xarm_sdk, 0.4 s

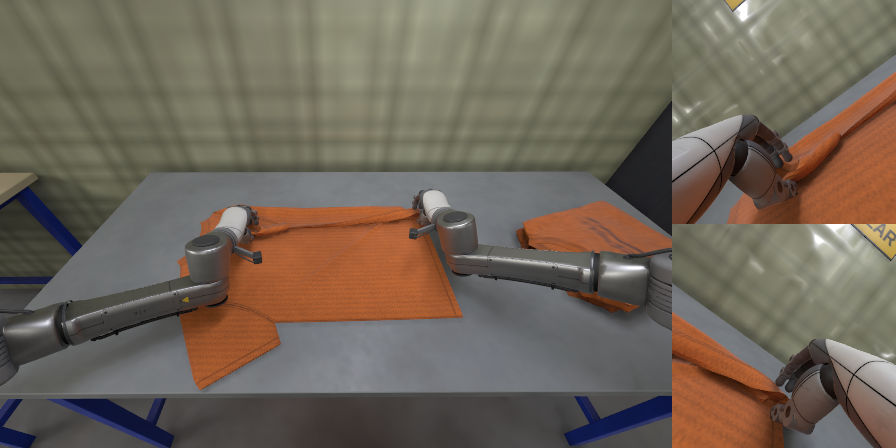R 772 -250 832, 53 0 -85, 85 0 53, 28, tips 15 29 134, 25 72 136, 5 74 137, -11 74 132. L 695 237 836, 53 0 -85, -85 0 -53, 28, tips 15 -29 134, 25 -73 136, 6 -74 136, -11 -74 132. Base. Head 0 42. Camera 139 0 1364, 74 0 -67, 0 -100 0
right.set_servo_cartesian([771.9, -250.4, 831.7, 148.0, 0.0, 90.0])
right.set_gripper_position(229)
right.move_thumb(15.0, 28.8, 134.3)
right.move_index(25.1, 72.1, 136.1)
right.move_middle(5.2, 73.8, 136.6)
right.move_ring(-11.2, 73.7, 132.4)
left.set_servo_cartesian([695.1, 236.6, 835.7, -148.0, 0.1, -90.0])
left.set_gripper_position(231)
left.move_thumb(15.0, -29.2, 134.5)
left.move_index(25.4, -73.1, 136.2)
left.move_middle(6.4, -74.1, 136.1)
left.move_ring(-11.2, -73.9, 132.2)
base.move(0.0, 0.0, 0.0)
head.move(0.0, 42.1)

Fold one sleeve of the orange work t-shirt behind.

right.set_servo_cartesian([766.3, -250.9, 835.9, 148.1, 0.0, 89.9])
right.set_gripper_position(368)
right.move_thumb(14.0, 19.8, 134.3)
right.move_index(25.1, 81.1, 135.1)
right.move_middle(6.2, 80.8, 135.6)
right.move_ring(-11.2, 81.7, 131.4)
left.set_servo_cartesian([689.6, 236.8, 839.5, -148.0, 0.1, -90.0])
left.set_gripper_position(367)
left.move_thumb(14.0, -20.2, 133.5)
left.move_index(24.4, -81.1, 135.2)
left.move_middle(6.3, -81.9, 135.7)
left.move_ring(-11.3, -80.6, 131.4)
base.move(-0.1, 0.0, 0.0)
